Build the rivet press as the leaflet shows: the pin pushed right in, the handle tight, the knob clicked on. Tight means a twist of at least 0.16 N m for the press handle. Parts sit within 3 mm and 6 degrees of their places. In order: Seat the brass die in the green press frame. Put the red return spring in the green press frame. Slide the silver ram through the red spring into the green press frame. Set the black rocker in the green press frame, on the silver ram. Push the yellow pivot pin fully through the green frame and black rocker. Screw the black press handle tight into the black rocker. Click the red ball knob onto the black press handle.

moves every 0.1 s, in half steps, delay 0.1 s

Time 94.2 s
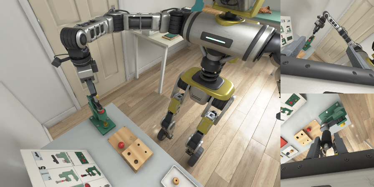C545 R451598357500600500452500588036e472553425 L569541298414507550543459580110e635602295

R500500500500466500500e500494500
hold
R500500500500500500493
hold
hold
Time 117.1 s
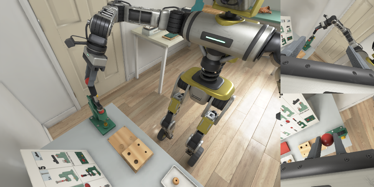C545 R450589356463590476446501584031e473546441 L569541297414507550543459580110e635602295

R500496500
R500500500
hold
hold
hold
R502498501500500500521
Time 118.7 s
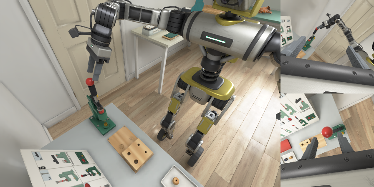C545 R456580360463590476446501584052e474544444 L569541297414507550543459580110e635602295

R552476534
R539484524
R523490513
hold
R501500502
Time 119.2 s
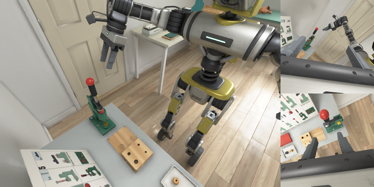C545 R468574367463590476446500584052e476543449 L569541298414507550543459580110e635602295

hold
hold
R500502500499500502497
R496510499498500506500
R491518502493498508495
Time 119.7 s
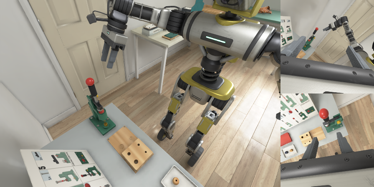C545 R468574368463590476446500584049e476543450 L569541298414507550543459580110e635602295

R486530504487498515500
R484540506484496520494
R481548507482494526500
R477552506479494527494
R479554508477494527500
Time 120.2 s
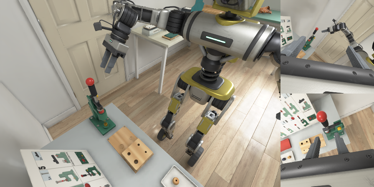C545 R464584369449578463443501582032e479550461 L569541298414507550543459580110e635602295

R479554508477494529494
R479552508479494529500
R479550506479494529494
R479548508477494529500
R481548509477494529494
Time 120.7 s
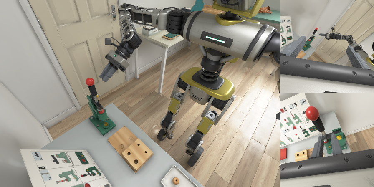C545 R459597371436556448439503579020e483556470 L569541298414507550543459580110e635602295

R481550509479496529500
R481550509479496529495
R481548509478494531500
R481546509478492531491e489524480
R483546508477494529500e484528470
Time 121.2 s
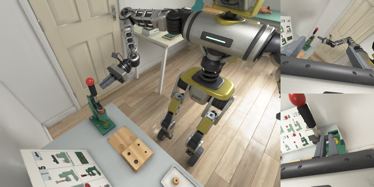C545 R453612374427523436434501575000e484563470 L569541298414507550543459580110e635602295

R484546506477494527500e481534459
R481542501484494520500e486536462
R478532496490496514500e490528470
R487518496
hold
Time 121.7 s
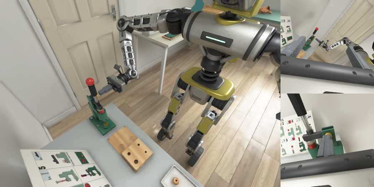C545 R449623374428501430430500572000e481570462 L569541298414507550543459580110e635602295

hold
hold
R496498499
R493498496
R492500493
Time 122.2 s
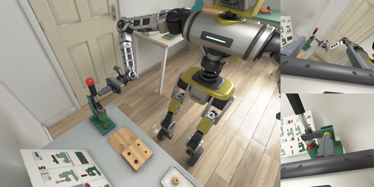C545 R448623374428500430430500572000e481571461 L569541298414507550543459580110e635602295

R492500491
R492500493
R493500494
R490500491
R487500488
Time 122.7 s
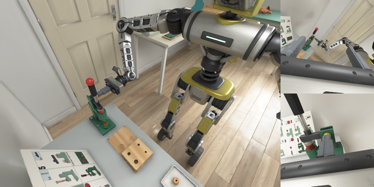C545 R447623373428500430430500572000e480571460 L570541298414507550543459580110e635602295

R483500487
R482498484
R480498484
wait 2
R496498499
R514496515500500500539
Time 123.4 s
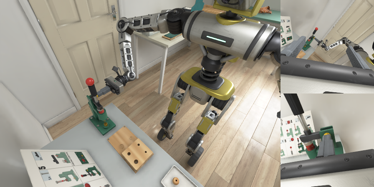C545 R447623373428500430430500572000e480571460 L570540298414507550544459580110e635602295

R545488532
R565480547500500500540
R559480540500502500526
R540484527
R521492513
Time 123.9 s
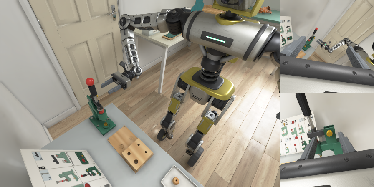C545 R457620380428501431431500572060e484569468 L569541298414507550543459580110e635602295

hold
R500500500
hold
hold
hold
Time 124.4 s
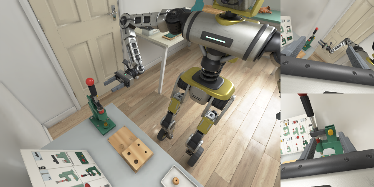C545 R460619382428501431431500572060e485568469 L569541298414507550543459580110e635602295

R500500500
hold
hold
hold
hold
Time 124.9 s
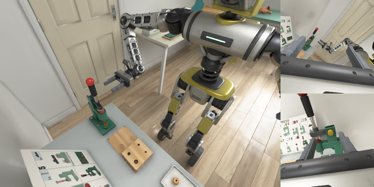C545 R460619382428500431431500572060e485568469 L569541298414507550543459580110e635602295

done
